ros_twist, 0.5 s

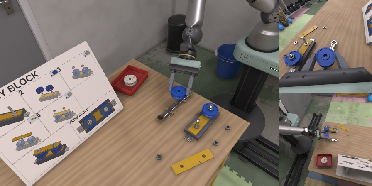R 616 -88 83, 73 32 -60, 40 -92 0, 57. Camera 1095 220 662, -46 -52 -72, -70 71 -6

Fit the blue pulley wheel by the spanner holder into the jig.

twist: {linear: {x: 0.091, y: 0.212, z: 0.039}, angular: {x: -0.01, y: 0.00, z: 0.45}}
gripper: {position: 0.049}
